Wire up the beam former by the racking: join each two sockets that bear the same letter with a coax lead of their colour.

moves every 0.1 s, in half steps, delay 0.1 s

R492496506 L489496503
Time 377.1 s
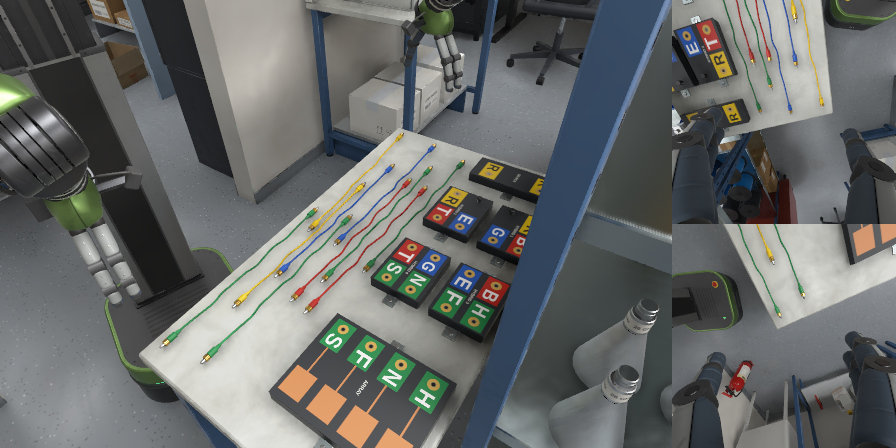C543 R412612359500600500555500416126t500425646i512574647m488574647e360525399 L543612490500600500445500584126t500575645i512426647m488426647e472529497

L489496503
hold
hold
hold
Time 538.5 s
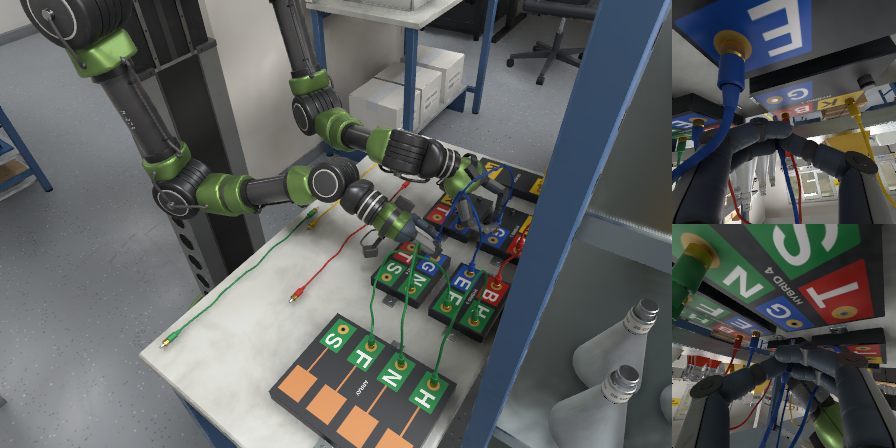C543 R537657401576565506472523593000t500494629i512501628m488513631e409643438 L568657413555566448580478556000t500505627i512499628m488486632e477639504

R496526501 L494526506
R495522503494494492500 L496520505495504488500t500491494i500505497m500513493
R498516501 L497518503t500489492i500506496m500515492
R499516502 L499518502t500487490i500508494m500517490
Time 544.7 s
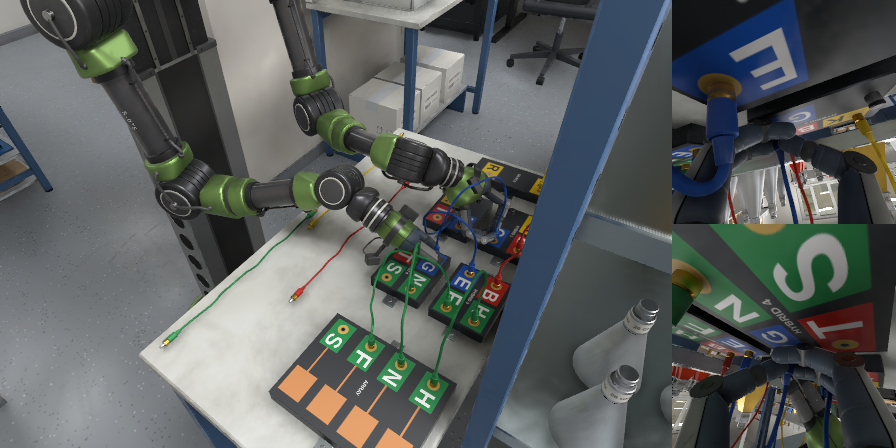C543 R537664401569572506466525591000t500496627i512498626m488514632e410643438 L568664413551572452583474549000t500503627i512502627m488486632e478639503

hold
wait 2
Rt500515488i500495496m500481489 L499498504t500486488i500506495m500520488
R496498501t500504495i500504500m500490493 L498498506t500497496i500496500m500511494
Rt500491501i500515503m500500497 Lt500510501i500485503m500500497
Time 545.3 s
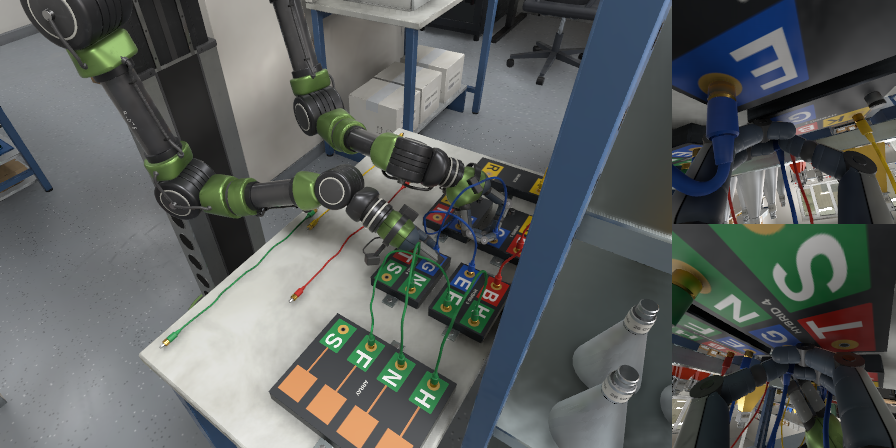C543 R537664401569572506466525591000t500496627i512498627m488514632e410643438 L568664413550572452583474549000t500504626i512502627m488486632e478639503

R496498501t500486503i500516503m500504499 Lt500515503i500481504m500496499
Rt500484504i500518504m500505499 Lt500516504i500481504m500496499
Ri500515504m500505500 Li500484503m500496499
Rt500496501i500513503m500502500 Lt500504501i500488502m500498500
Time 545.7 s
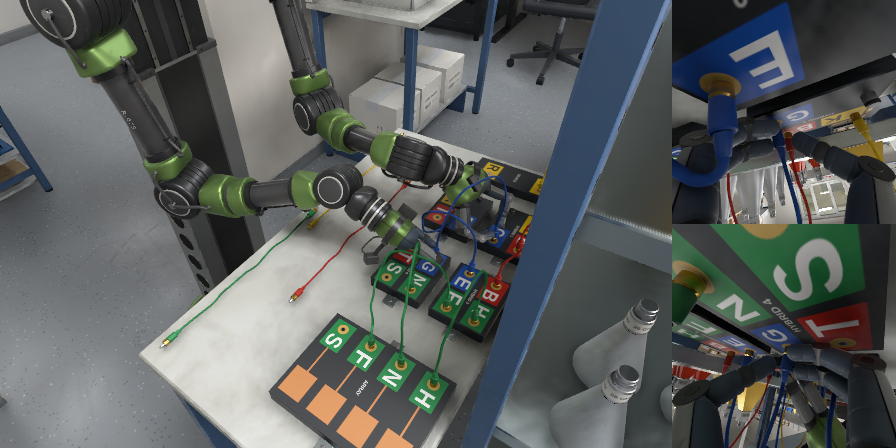C543 R536663401569572506466525591016t500482629i512513629m488517631e410643438 L568663414550572452583474549017t500518629i512485630m488483631e478639503

Rt500501500i500510502 Lt500500499m500499500
Ri500508502 Lt500499500i500493502m500501500
R497502503 L496502501t500499500
R495500503 L493500502i500494503
R493498502i500504502 L493498504
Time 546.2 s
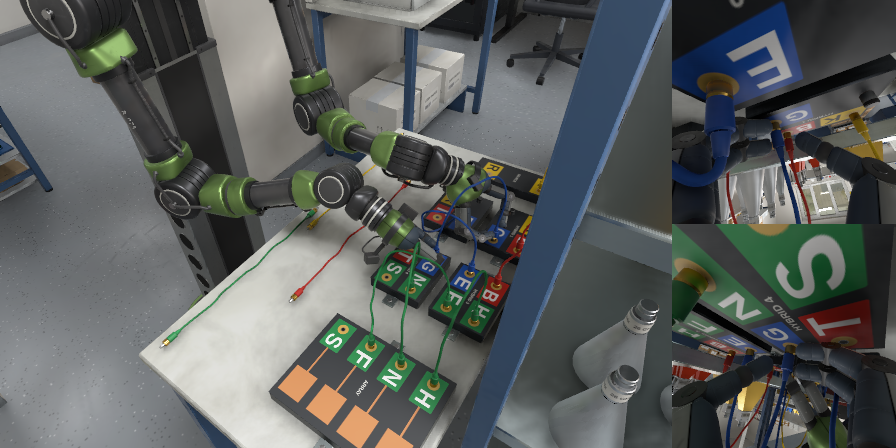C543 R536663401569572506466525591021t500481630i512520630m488518630e410643438 L568663414550572452583474549021t500519630i512480629m488482631e478639503

R489494503 L489488507i500496503
R480486504i500502502 L484474510i500497503
R472474508498500501500i500501501 L478454516504500499500i500499502
R464462510493498508500i500497500 L474434523512500502500i500504499
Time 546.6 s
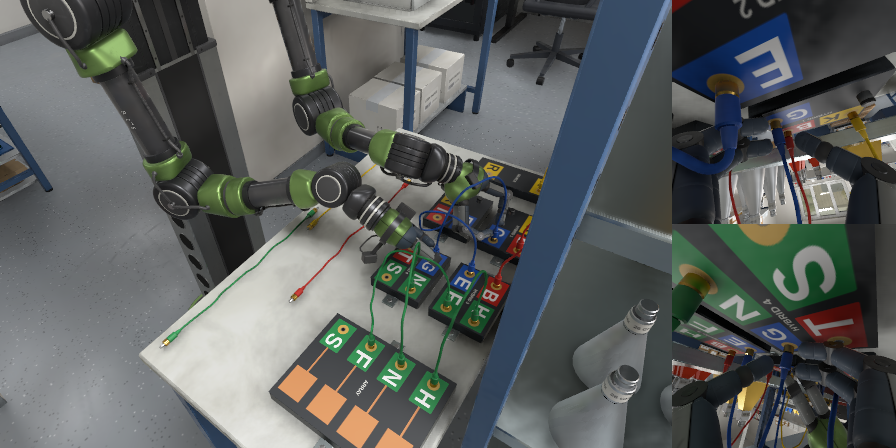C543 R535662401569572506466525591022t500481630i512523632m488518630e409643438 L567662415550572452583474549023t500519630i512476632m488482631e477639504

R456454514486496517500i500495499 L469420532524500503500i500506498
R451448516482494526500 L464412543536500507500
R448446520479492533500i500497499 L461412553543500509500
R446444519478490537500 L460414563548500513500
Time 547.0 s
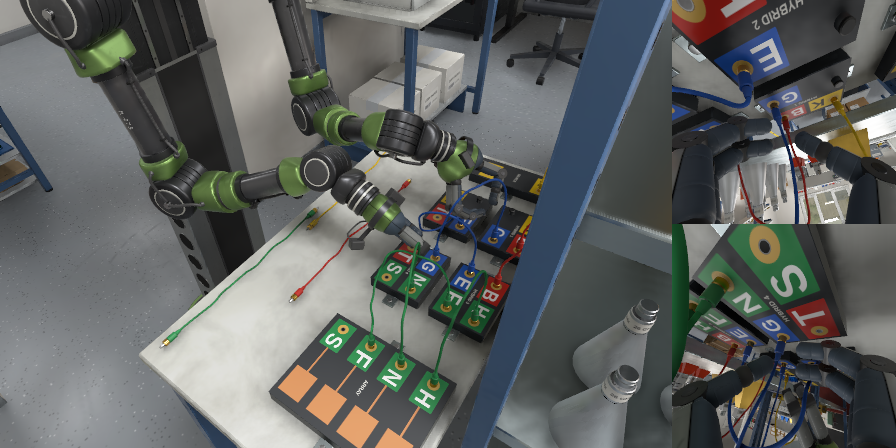C543 R528656403563577503463528589021t500481630i512519632m488518630e407644439 L562650420549578461584470545021t500519630i512481631m488482631e477639503

R444446520478488537500 L459422571550502515500
R443446522478488537500 L461426580549506519500
R442448524480486538500 L461434586548510521500
R442450524479486540500 L462440591546512520500
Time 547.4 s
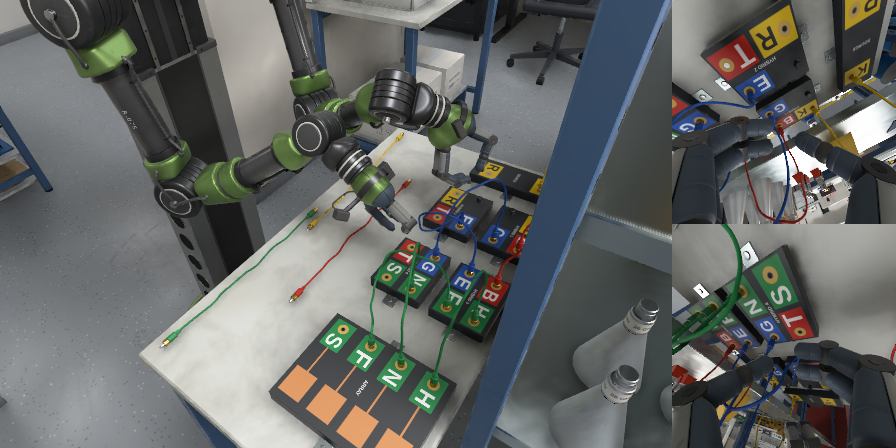C543 R519647406546589495451530582020t500481630i512518631m488518630e410643439 L556637431542589483587465536020t500519630i512482631m488482631e479637499

R442452526481484540500 L464450598546514520500
R439454527482484538500 L465458600544518522500
R439458529482482538500 L466466605541522523500
R436462531484482539500 L466474605539526522500
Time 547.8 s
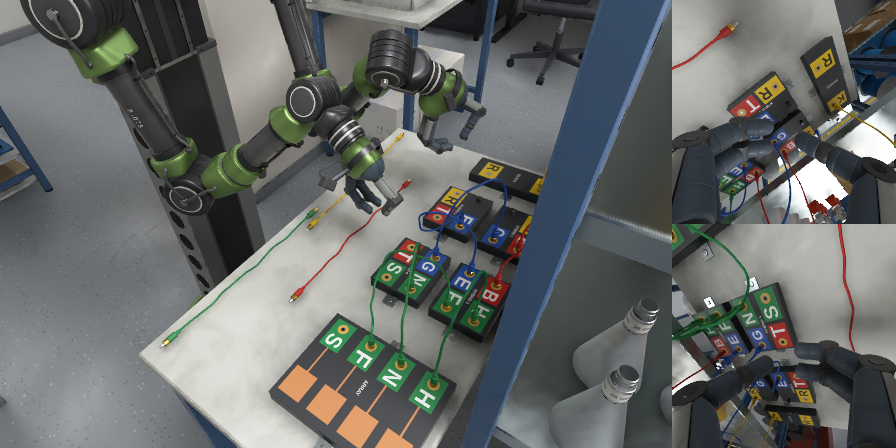C543 R509639409527596488439526574020t500481630i512518631m488518630e415642440 L550628447531595503593469520020t500519630i512482631m488482631e481636498

R436464533484480537500 L467480607538528520500
R435468534484478537500 L467488607538530520500
R434476536484476537500 L468494610536530519500
R434484538483476536500 L468502610536532519500
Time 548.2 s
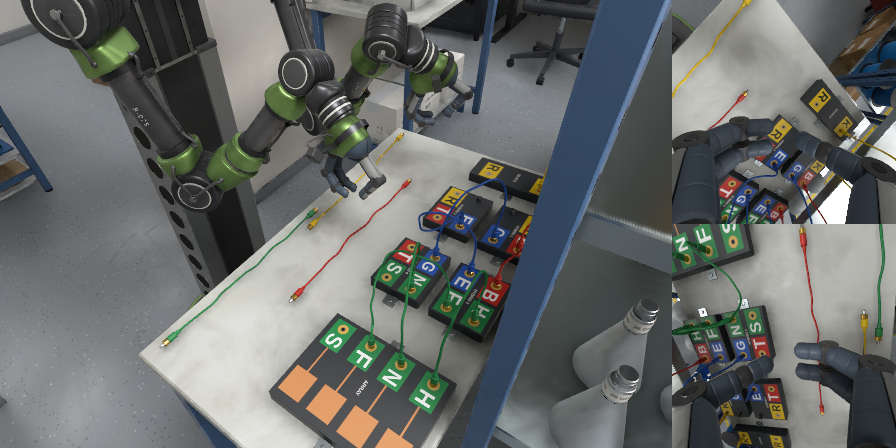C543 R498634414508598480426519564020t500481630i512518631m488518630e418642441 L544625464521596520598478499020t500519630i512482631m488482631e480638502

R435496543485476535500 L470510610535534517500
R434508545486476533500 L470518610533536516500
R438522544486474533500 L471526608531538514500
R445534544484472533500 L472534604531538514500
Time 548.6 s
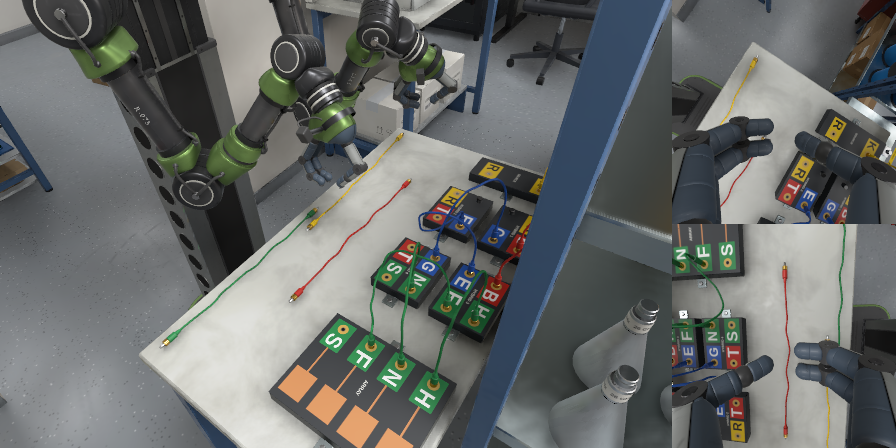C543 R487632421492595471415508552020t500481630i512518631m488518630e416642444 L539626483517592535597491477020t500519630i512482631m488482631e476641511

R454548540484472533500 L475544601532538512500
R463558539484472533500 L476552597532538512500
R472568535484472531500 L478564592530540511500
R480572531485470529500 L480574584530540511500
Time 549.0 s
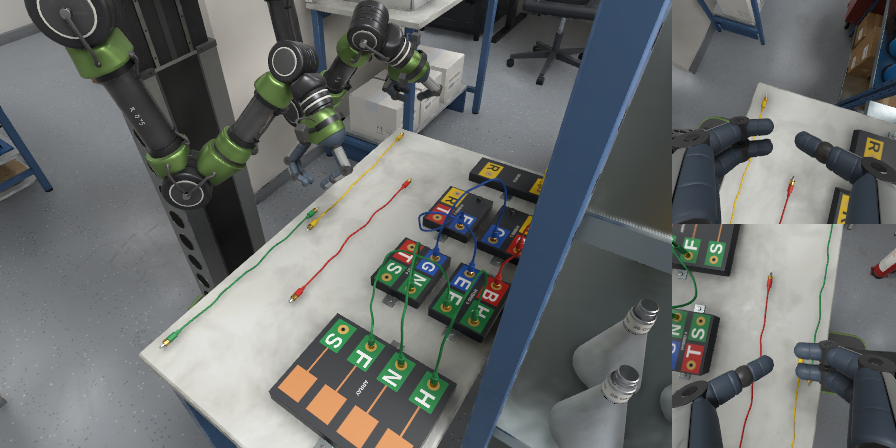C543 R479639427480589460407496537020t500481630i512518631m488518630e408644446 L535633500519586547590504456020t500519630i512482631m488482631e465644525

R485576527485470529500 L484586572529540509500
R490576524485470529500 L486594560529540509500
R495574522483470528500 L488598545527542506500
R499568518483470528500 L491592531527542506500
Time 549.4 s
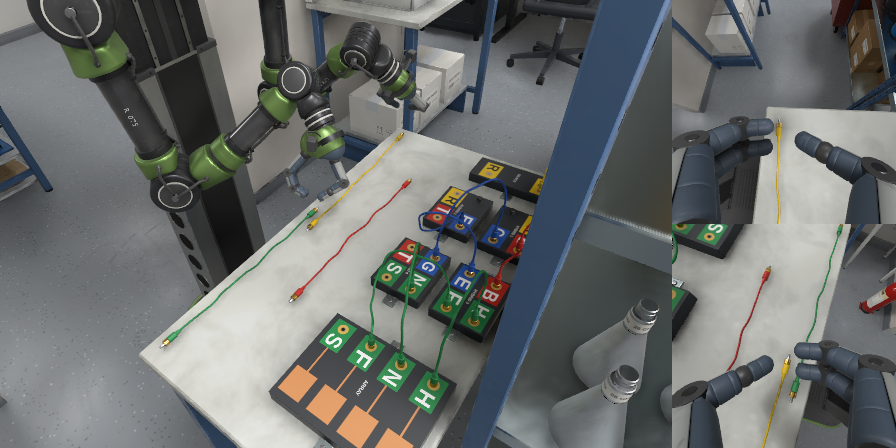C543 R476651432473581448404482522020t500481630i512518631m488518630e401644445 L533646513526579556577518439020t500519630i512482631m488482631e449644541

R500558515484470524500 L495582517526540504500
R499546510485474521500 L495566509524534503500
R500532508489480515500 L497546503518526501500
L498524501
